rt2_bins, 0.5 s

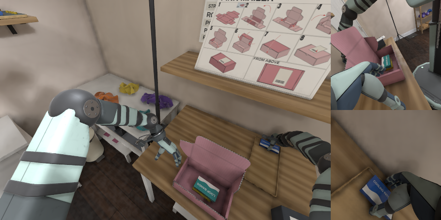R 557 -619 802, 1 0 -100, 78 -62 1, 68, tips 12 -1 105, 17 80 106, 3 80 106, -10 80 102. L 403 -8 907, -33 10 -94, 27 96 1, 81, tips 13 11 103, 17 -89 104, 3 -89 105, -11 -90 102. Base. Head 0 42. Camera 139 -3 1457, 74 0 -67, 0 -100 0

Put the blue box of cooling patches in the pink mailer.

0 119 134 126 128 128 128 81 128 133 128 128 124 128 128 125 128 128 121 128 128 128 128 128 128 128 0 128 128 128 128 128 128 128 128 128 128 128 128 128 128 128 128 128
